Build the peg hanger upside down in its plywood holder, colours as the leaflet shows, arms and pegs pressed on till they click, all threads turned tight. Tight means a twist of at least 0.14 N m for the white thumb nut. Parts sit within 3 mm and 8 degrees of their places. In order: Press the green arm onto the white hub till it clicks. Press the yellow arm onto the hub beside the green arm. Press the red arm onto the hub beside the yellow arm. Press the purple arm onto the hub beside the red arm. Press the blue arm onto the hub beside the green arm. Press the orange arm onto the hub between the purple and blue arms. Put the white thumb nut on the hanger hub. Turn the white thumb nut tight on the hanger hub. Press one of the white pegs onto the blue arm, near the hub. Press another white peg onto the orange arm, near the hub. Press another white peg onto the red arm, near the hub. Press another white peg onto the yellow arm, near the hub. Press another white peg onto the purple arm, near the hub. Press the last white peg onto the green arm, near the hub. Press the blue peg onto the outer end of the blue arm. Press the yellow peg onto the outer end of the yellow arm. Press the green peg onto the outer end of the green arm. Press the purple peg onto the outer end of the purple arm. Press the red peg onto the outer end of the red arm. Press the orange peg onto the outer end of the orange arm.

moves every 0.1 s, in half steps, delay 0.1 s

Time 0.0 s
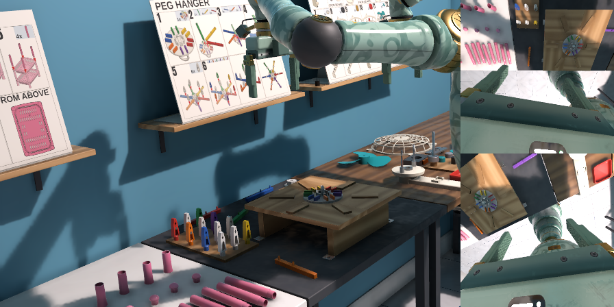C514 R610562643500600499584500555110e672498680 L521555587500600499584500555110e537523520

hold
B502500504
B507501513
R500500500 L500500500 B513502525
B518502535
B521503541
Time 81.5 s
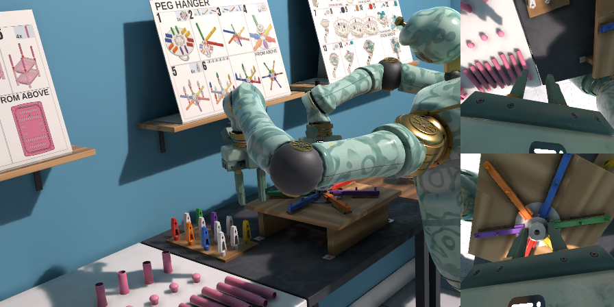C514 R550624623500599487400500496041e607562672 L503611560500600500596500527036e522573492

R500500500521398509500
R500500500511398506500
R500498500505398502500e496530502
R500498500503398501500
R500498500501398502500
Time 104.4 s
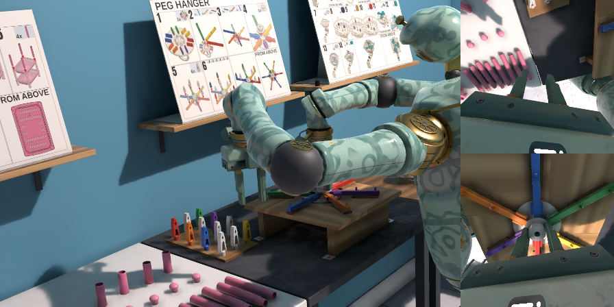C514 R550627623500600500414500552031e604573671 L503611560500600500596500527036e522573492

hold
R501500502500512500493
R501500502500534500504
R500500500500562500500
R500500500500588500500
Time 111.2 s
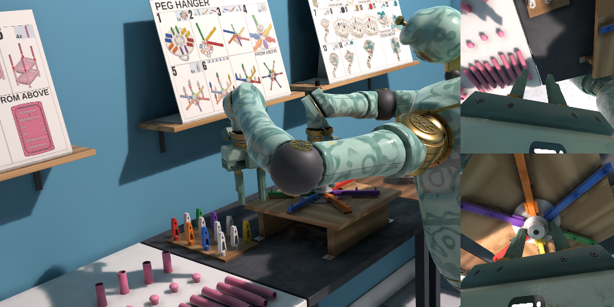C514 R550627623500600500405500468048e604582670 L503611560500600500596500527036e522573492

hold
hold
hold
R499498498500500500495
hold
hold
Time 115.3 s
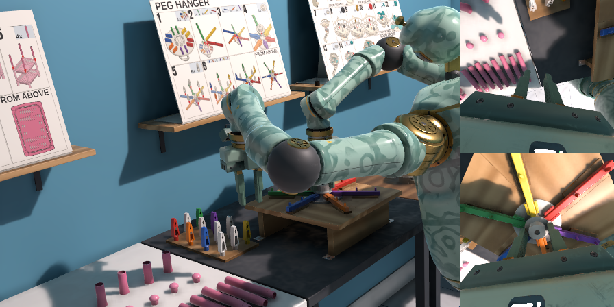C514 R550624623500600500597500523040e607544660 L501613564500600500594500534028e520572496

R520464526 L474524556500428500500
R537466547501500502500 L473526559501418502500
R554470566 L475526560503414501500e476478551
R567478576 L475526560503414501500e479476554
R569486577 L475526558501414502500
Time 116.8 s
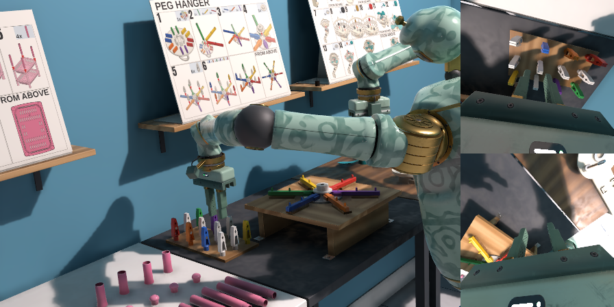C514 R597611679499600499597501523040e666542695 L480636608500600500430501571028e508564543

R523496525
R508498508
hold
L500500500
R502500499502500499500 L500502500
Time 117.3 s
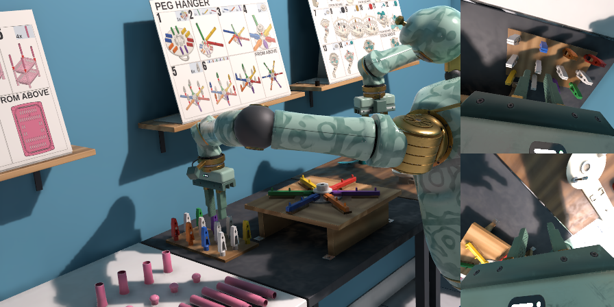C514 R600611682500600499597500524040e670542696 L480636608500600500430500571028e508564543

L500522500
L497544499
L496556500
L497556499499500503500
L499542498499502503500
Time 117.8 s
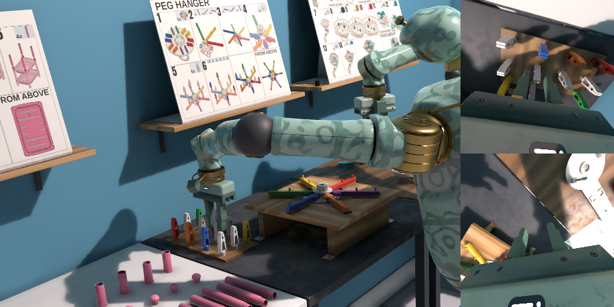C514 R600611682500600500597500524040e670542695 L479647608499600499430500571028e507570545

L501526497
L501512497
hold
L500500500
hold
L502498499500500500472
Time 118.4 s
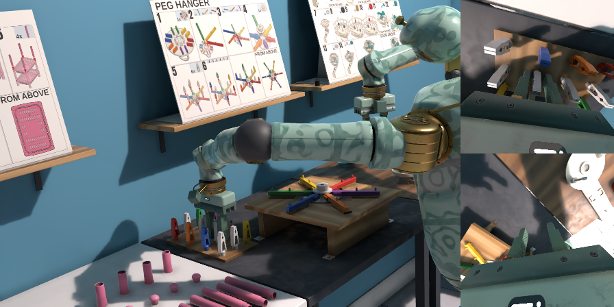C514 R600611682500600500597500524040e670542695 L479651608499600499430500572028e507572545

hold
hold
L500500500
L500496500e502488504
L504476498e502478499
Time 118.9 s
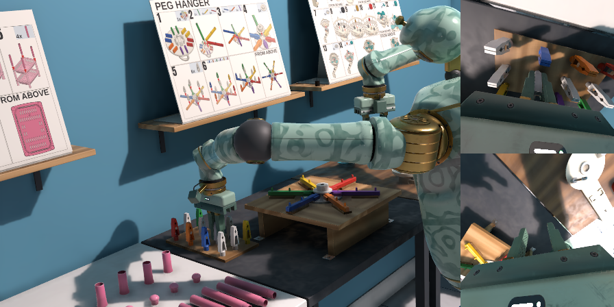C514 R600611682500600500597500524040e669542695 L479651608499600499430500572011e507571545

L509454496501500502500e502474484
L529434492
L552424489499498503500
L570428492
L585440495499498498500
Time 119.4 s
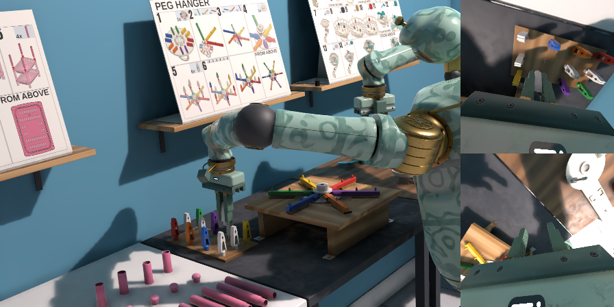C514 R600611682500600500597500524040e670542695 L489634607497600500430498571011e509561538

L592452498
L596460497499498498500
L601464497
L606468499498498496500e518452506
L607472501e533424521
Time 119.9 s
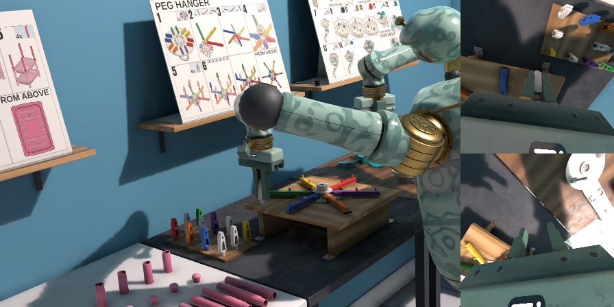C514 R600611682500600500597500524040e670542695 L516623607498600500428498570011e512550536

L604478500500498496500e549404529
L586486499e550416531
L564494497
L534500499
L511500500
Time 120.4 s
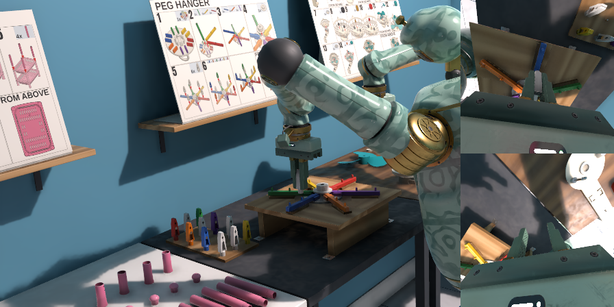C514 R600611682500600500597500524040e669542695 L535620607499600500428499569011e523531543

hold
hold
L498504501500504500500
L496512502500508500500
L496514502
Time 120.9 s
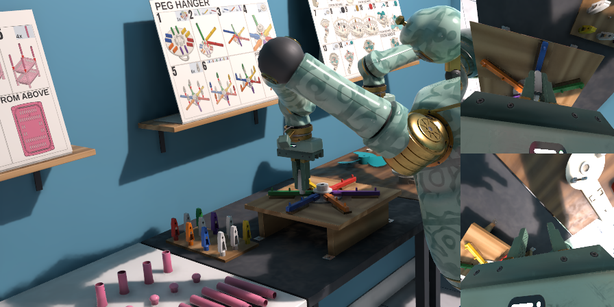C514 R600611682500600500597500524040e670542695 L535622607500600500430500571011e522532543

L498514501
L501514497
L501516497
L502520499
L502522499
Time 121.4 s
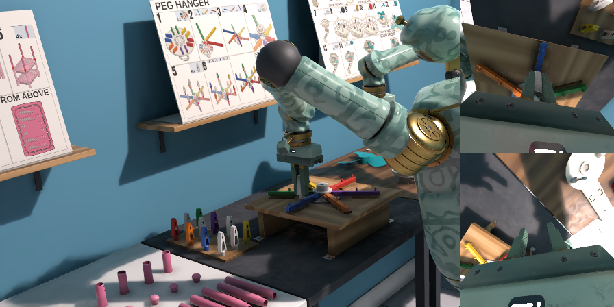C514 R600611682500600500597500524040e669542695 L535625607499600501430499572011e521534545

L502516499
L502506499
L502496499
L502488499
L502488499
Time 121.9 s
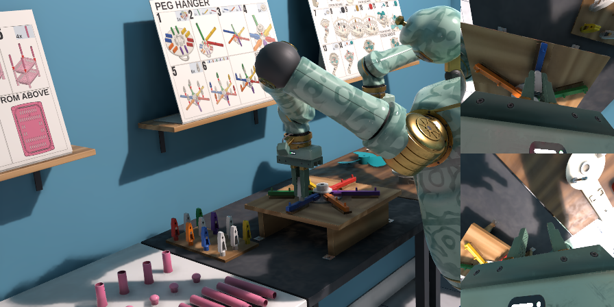C514 R600611682500600500597500524040e670542695 L535625607500600500430500572011e521534544

hold
hold
hold
L500504500
L499508498
L500506500
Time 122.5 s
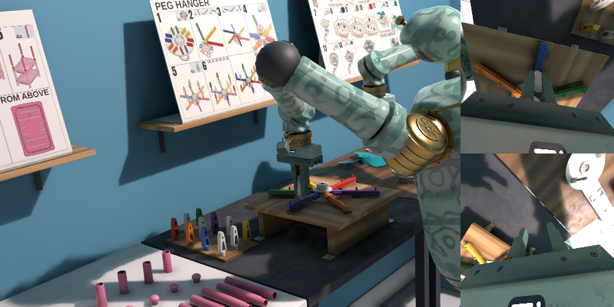C514 R600611682500600500597500524040e670542695 L535625607500600500430500572011e521534544

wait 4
L502500499
hold
hold
L503500501500500500517
hold
hold
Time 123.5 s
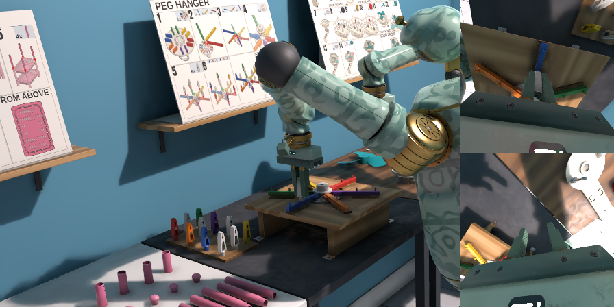C514 R600611682500600500597500524040e669542695 L535625607500600500430500572011e521534545

hold
hold
L502500499
hold
hold
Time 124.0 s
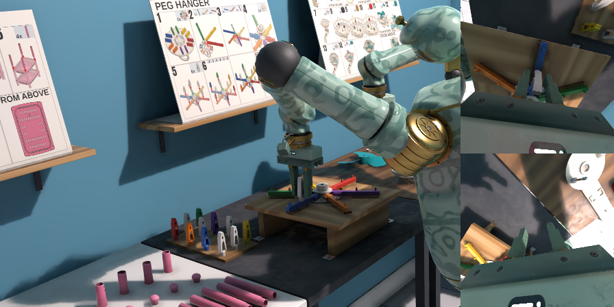C514 R600611682500600500597500524040e670542695 L535626607500600500430500572028e521534545

L499490498
L498476496
L488470486e498500470
L467474468e484522446
L446480453498502501500e474542428
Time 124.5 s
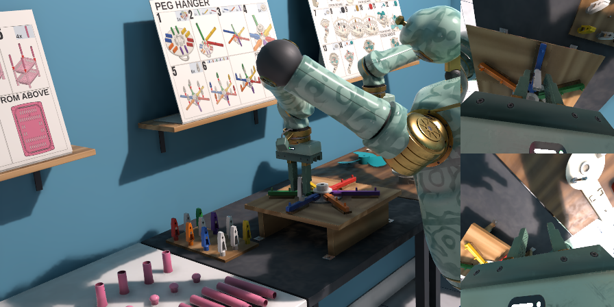C514 R600611682500600500597500524040e670542695 L533621605500600500430499572028e520535538

R499498498 L429486443e470564417
L426498453e471570432
L433516480e478556472
L435530501
L430538508
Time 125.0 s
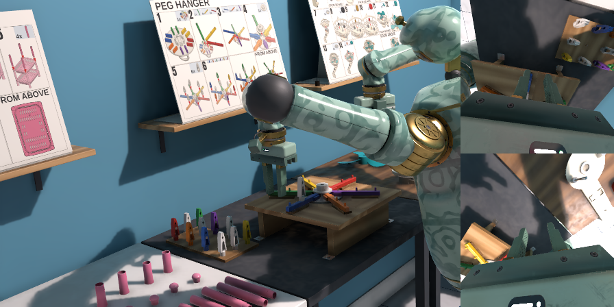C514 R600611682500600500597500524040e670542695 L515621595500600500431500572028e514550524

L419544508500498500500
L411548509
L419548508
L437540505503500501500
L460526502
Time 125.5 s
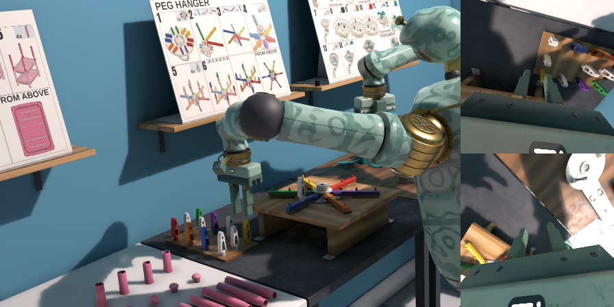C514 R600611682500600500597500524040e670542695 L493633597500600499430501572028e510559529

L482512499
hold
hold
L501522502
L502546504
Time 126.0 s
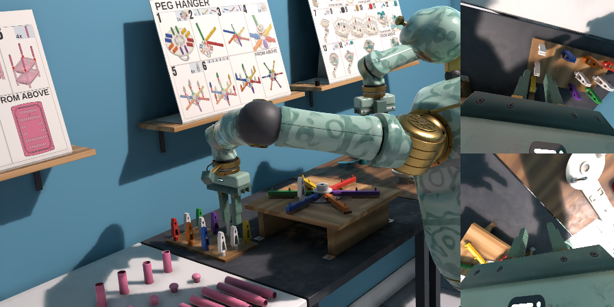C514 R600611682500600500597500524040e669542695 L489636597500600500430500572028e509561530

L503556503498500501500
L503554501499500503500
L502542499
L500526500499500503500
L501510502
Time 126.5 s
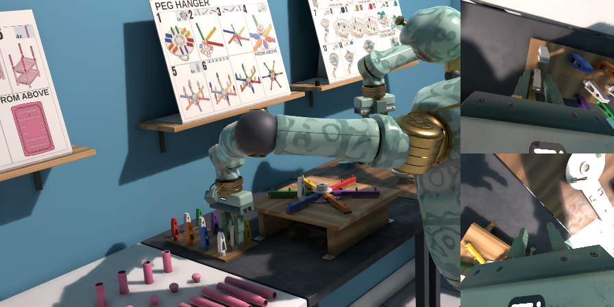C514 R600611682500600500597500524040e669542695 L490650597499600499430500572028e508566533

hold
hold
hold
L499500498500500500472
hold
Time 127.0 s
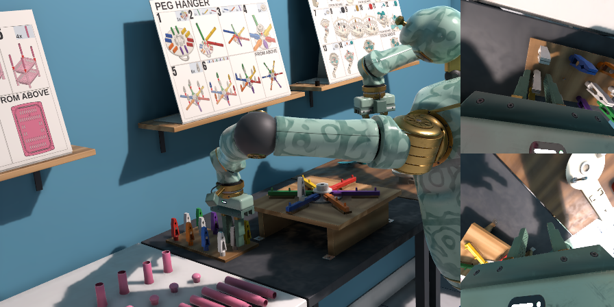C514 R600611682500600500597500524040e669542695 L490651598498600499431500572012e508566534

L502498499
L502498499
L502496499
L504482498
L510466494
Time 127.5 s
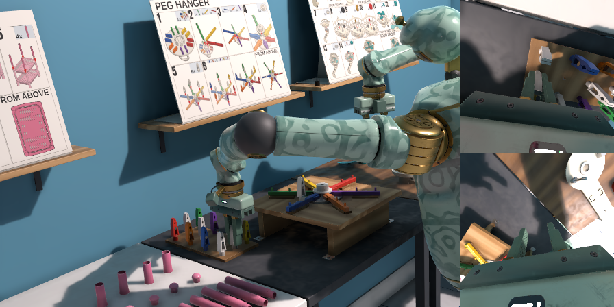C514 R600611682500600500597500524040e669542695 L490649598498600499431500572011e508565533

L536452483
L560446473498500501500
L577444472
L586444477
L587444481497500499500
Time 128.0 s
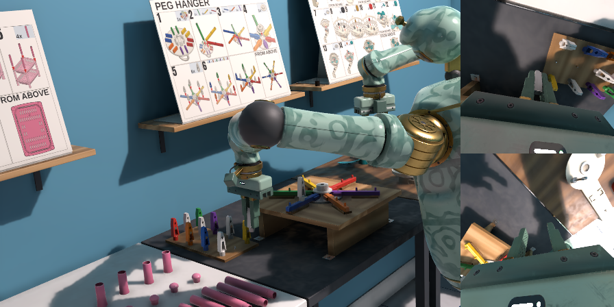C514 R600611682500600500597500524040e669542695 L506635592497600499430499572011e511558523

L591444484
L594450491
L598458500
L599468515498500496500
L600476527500500496500
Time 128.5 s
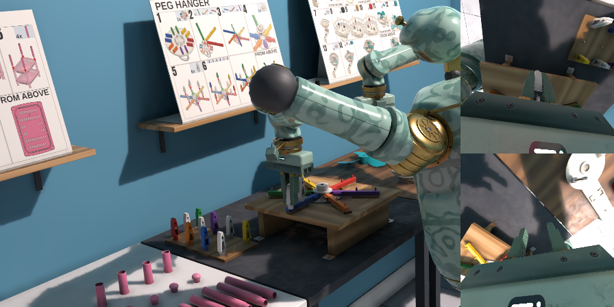C514 R600611682500600500597500524040e669542695 L532623592498600498430500572011e520537528

L601484534
L597488535503500497500
L582494531
L561498522503500497500
L533500512
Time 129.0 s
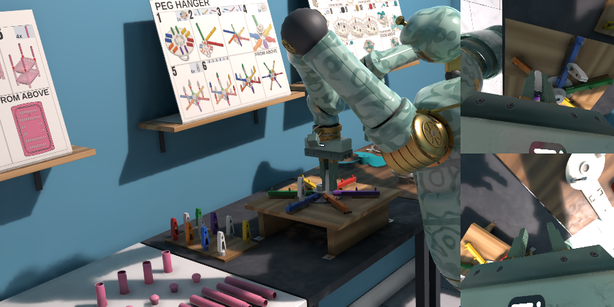C514 R600611682500600500597500524040e669542695 L554620600499600499430500572011e537518548

hold
L503498501
hold
hold
L503504501
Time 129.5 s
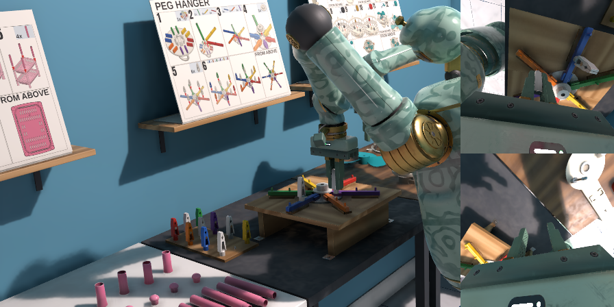C514 R600611682500600500597500524040e669542695 L556620601500600500430500572011e538517549

L503510503501500502500
L502512504
L501512502
L500516500
L501518497
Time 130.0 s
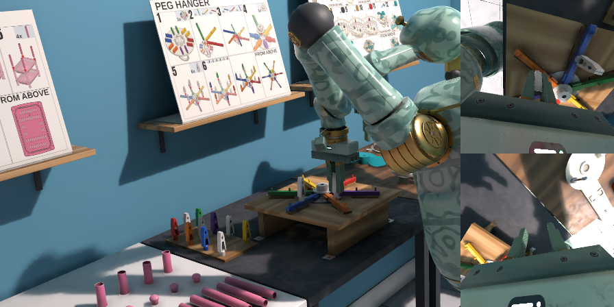C514 R600611682500600500597500524040e669542695 L556623602499600500430499572011e540517552

L501522497
L501528497
L501526497
L501522497
L501512497
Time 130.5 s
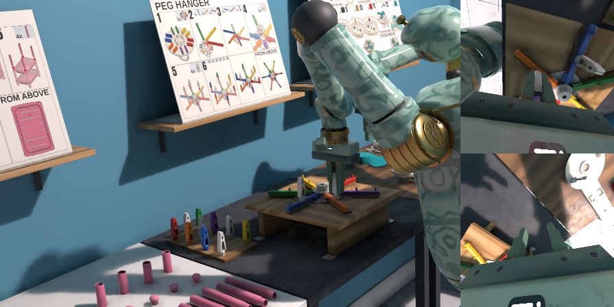C514 R600611682500600500597500524040e669542695 L556623602499600500430499572011e541516553

L501504497
L501502497
hold
hold
hold
L501492497
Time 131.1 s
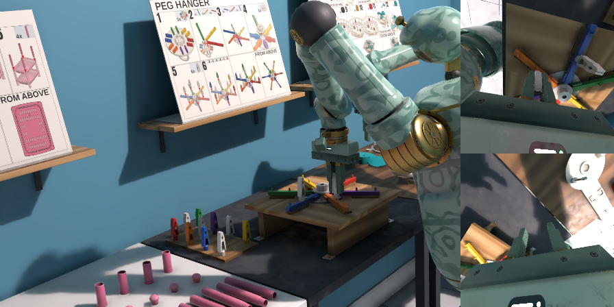C514 R600611682500600500597500524040e670542695 L556623602499600501430499572011e541516552

L501482497
L502484499
hold
hold
hold
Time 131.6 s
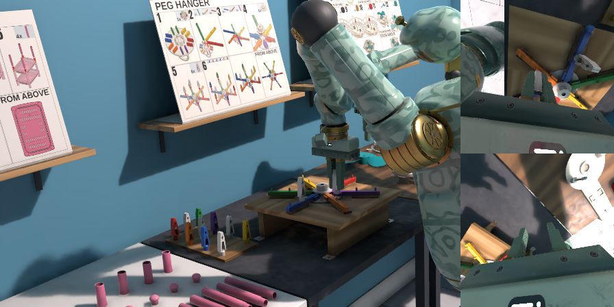C514 R600611682500600500597500524040e670542695 L556621601499600500430499572011e541515550

hold
L499504498498498501500
L497510499496498502500
L498512501
L500512500
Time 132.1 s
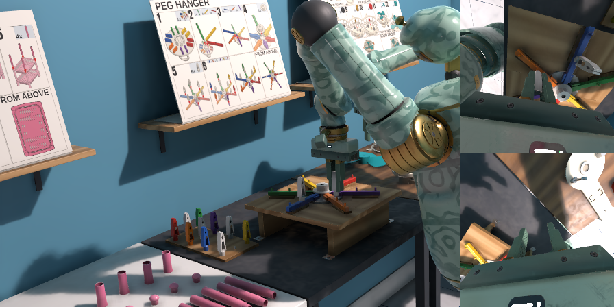C514 R600611682500600500597500524040e669542695 L556622602499600498430500571011e541516553

L501510497
L501508497
L500508500
hold
L500504500
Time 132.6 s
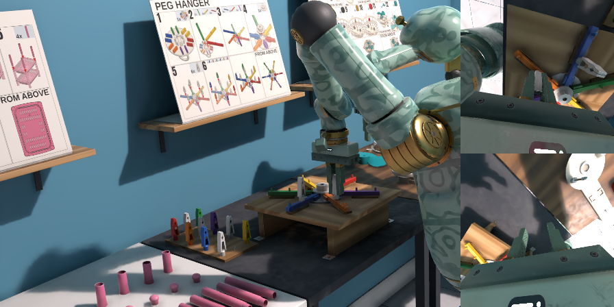C514 R600611682500600500597500524040e669542695 L556624601499600498430500571011e541516554

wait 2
L500508500
L500512500
L500518500
L500522500
L500512500
L500506500
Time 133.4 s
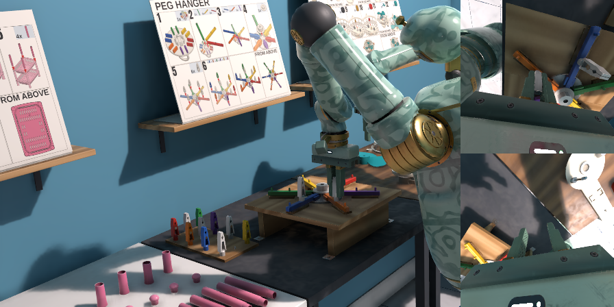C514 R600611682500600500597500524040e669542695 L556625601499600499430500571011e541516556

L500498500
L500490500
L500488500
hold
hold
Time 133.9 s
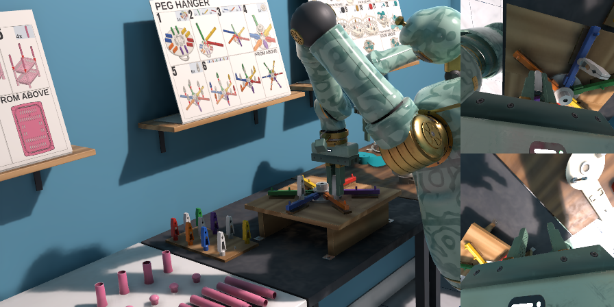C514 R600611682500600500597500524040e670542695 L556624601499600499430500571011e541516554

hold
L502504499
L502510499
hold
hold
L500500500
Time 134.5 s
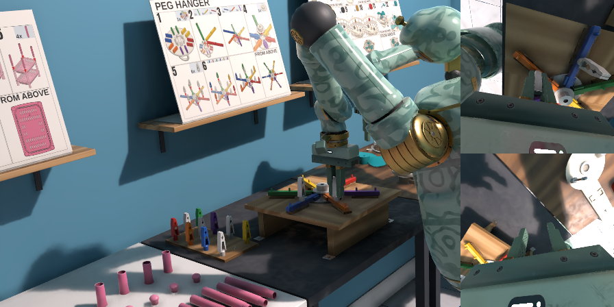C514 R600611682500600500597500524040e670542695 L556625601499600499430500571011e541516555

hold
L500500500500500500517
hold
hold
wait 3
R503498503 L499496498
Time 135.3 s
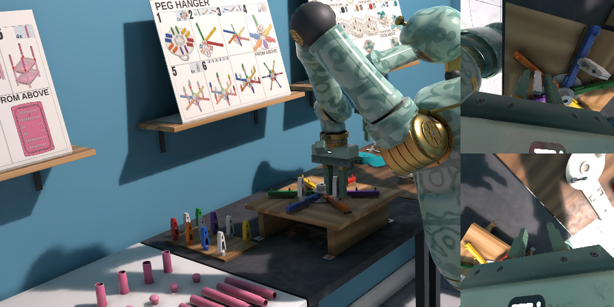C514 R600611682500600500597500524040e669542695 L556625601499600499430500571028e541516555

R518498516e522526512 L498484496
R533498532e544538516 L494470492
R540500539 L477466477499500503500e484502446
R539500536 L455470460497502503500e465516426
R522498521 L431474449494502502500e451534408
